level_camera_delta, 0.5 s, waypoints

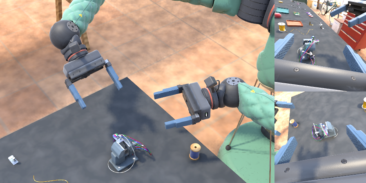R -104 744 785, 52 51 -68, -82 7 -57, 110. L 72 771 754, -97 11 -22, -22 0 98, 110. Camera 1724, 0 68 73, 100 0 0

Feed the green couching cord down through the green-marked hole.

done
